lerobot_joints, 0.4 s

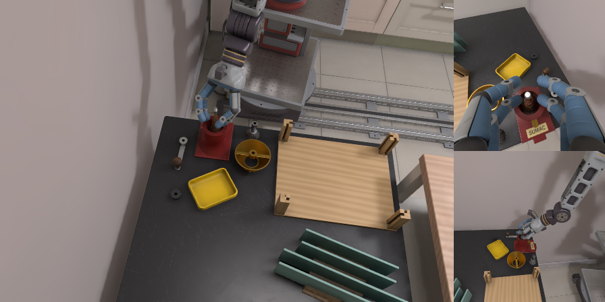R joints 6 34 134 1 -33 90, 839 -65 141, 70 -9 -71, -12 -99 0, 26, tips 18 -21 147, 18 21 147, -18 21 147, -18 -21 146. Torso joints 413. Base. Camera 1398 95 929, -52 -11 -85, -29 96 6
{"j1.pos": 6.5, "j2.pos": 34.3, "j3.pos": 134.3, "j4.pos": 0.8, "j5.pos": -33.5, "j6.pos": 89.7, "grip.pos": 20, "thumb_x.pos": 18.5, "thumb_y.pos": -20.9, "thumb_z.pos": 146.7, "index_x.pos": 18.4, "index_y.pos": 20.9, "index_z.pos": 146.5, "middle_x.pos": -18.4, "middle_y.pos": 21.1, "middle_z.pos": 146.8, "ring_x.pos": -18.4, "ring_y.pos": -20.9, "ring_z.pos": 146.2, "t1.pos": 413.1, "forward.pos": 0.0, "left.pos": 0.0, "turn_left.pos": 0.0}

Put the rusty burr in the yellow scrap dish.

{"j1.pos": 6.5, "j2.pos": 34.7, "j3.pos": 134.3, "j4.pos": 0.7, "j5.pos": -33.7, "j6.pos": 89.7, "grip.pos": 21, "thumb_x.pos": 18.4, "thumb_y.pos": -21.0, "thumb_z.pos": 146.7, "index_x.pos": 18.4, "index_y.pos": 21.3, "index_z.pos": 146.5, "middle_x.pos": -18.4, "middle_y.pos": 6.1, "middle_z.pos": 143.3, "ring_x.pos": -18.4, "ring_y.pos": -6.4, "ring_z.pos": 143.3, "t1.pos": 413.2, "forward.pos": 0.1, "left.pos": 0.0, "turn_left.pos": 0.0}
